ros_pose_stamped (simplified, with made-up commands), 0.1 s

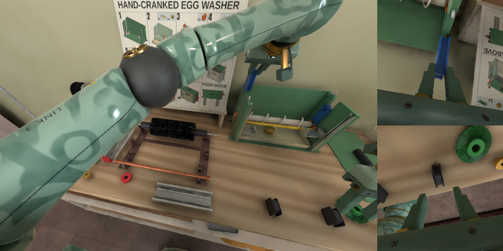R 347 -371 89, -28 2 -96, -5 -100 0, 45. L 662 -122 287, 64 0 -77, -1 100 0, 18. Base. Head 11 45. Camera 200 15 453, 69 13 -71, 19 -98 0
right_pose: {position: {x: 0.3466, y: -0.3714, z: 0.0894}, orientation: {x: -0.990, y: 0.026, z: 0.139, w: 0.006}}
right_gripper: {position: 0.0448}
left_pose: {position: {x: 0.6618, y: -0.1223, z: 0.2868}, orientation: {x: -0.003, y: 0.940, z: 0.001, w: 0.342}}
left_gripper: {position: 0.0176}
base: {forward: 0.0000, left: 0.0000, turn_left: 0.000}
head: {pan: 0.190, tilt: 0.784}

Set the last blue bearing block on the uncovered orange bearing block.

right_pose: {position: {x: 0.3469, y: -0.3711, z: 0.0895}, orientation: {x: -0.990, y: 0.026, z: 0.139, w: 0.006}}
left_pose: {position: {x: 0.6629, y: -0.1221, z: 0.2769}, orientation: {x: -0.002, y: 0.939, z: 0.001, w: 0.345}}
left_gripper: {position: 0.0000}
base: {forward: -0.0001, left: 0.0000, turn_left: 0.000}
